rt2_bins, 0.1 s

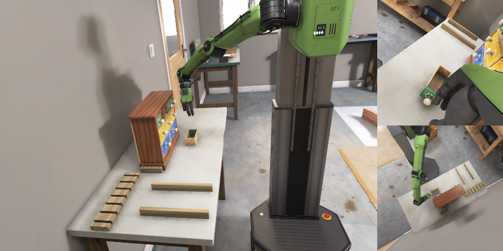R -190 -568 121, -9 7 -99, 100 4 -9, 23, tips 15 28 124, 24 66 125, 6 66 126, -10 40 66. Base. Camera 1125 -312 663, -89 -19 -42, -16 98 -11

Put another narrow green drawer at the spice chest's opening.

0 141 130 129 134 122 130 194 128 128 128 128 128 128 128 128 128 128 128 128 128 128 128
